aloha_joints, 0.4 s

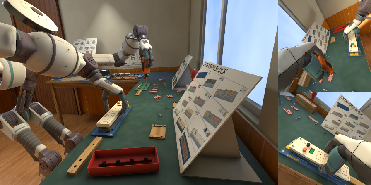R joints -35 140 65 132 55 -70 94, 630 -43 53, -1 -1 -100, 99 13 -2, 52, tips 22 20 153, 30 92 155, 6 93 155. L joints 111 64 -50 108 96 -81 -7, 703 288 241, -1 0 -100, -64 77 1, 36, tips 22 -29 153, 29 -85 154, 6 -85 154. Torso joints 277. Base. Camera 975 -629 329, -32 90 -28, 95 32 -6
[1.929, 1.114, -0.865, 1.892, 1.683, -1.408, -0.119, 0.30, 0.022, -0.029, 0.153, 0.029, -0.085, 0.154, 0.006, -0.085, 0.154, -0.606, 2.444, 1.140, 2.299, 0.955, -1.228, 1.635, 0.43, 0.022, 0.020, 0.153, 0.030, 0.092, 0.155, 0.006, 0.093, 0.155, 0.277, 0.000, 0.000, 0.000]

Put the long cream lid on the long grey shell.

[1.930, 1.114, -0.865, 1.892, 1.684, -1.409, -0.119, 0.18, 0.025, -0.060, 0.144, 0.029, -0.065, 0.148, 0.006, -0.074, 0.150, -0.619, 2.448, 1.129, 2.304, 0.919, -1.230, 1.654, 0.31, 0.024, 0.053, 0.146, 0.029, 0.072, 0.150, 0.007, 0.080, 0.151, 0.277, 0.000, 0.000, 0.000]
